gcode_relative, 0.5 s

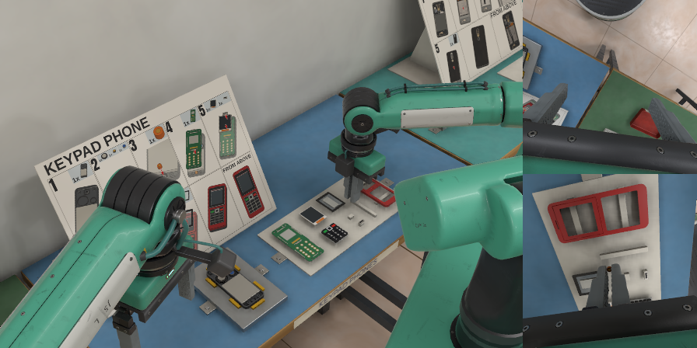R 386 -525 41, 0 0 -100, -94 34 0, 6. L 434 70 267, 0 0 -100, 0 100 0, 110. Camera 61 505 987, 35 -68 -64, -89 -46 0

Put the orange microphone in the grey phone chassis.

T1 G91 G1 X18.9 Y100.3 Z19.5 A0.0 B0.0 C0.0 S7.1
T2 G91 G1 X0.3 Y-0.1 Z-0.1
